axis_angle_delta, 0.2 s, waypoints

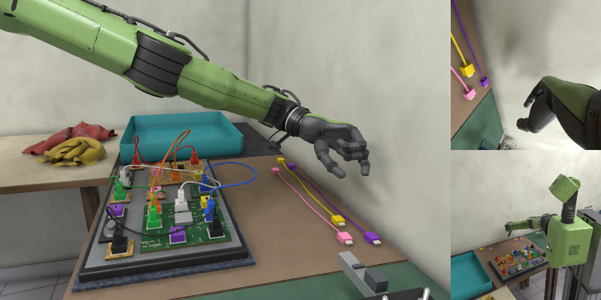R 126 -814 146, -89 -23 -38, 23 -97 5, 16, tips 15 25 125, 15 68 125, 6 43 74, -10 40 66. Base. Camera -404 -667 359, 94 15 -32, 15 -99 -1

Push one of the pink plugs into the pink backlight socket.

position: 0.0 0.0 -2.2; rotation: -0.42 0.67 -0.61 0.5; thumb: 0.0 0.0 -0.1; index: 0.0 0.0 0.0; middle: 0.0 0.1 -0.1; ring: 0.0 0.0 0.0
base: 0.0 0.0 0.0
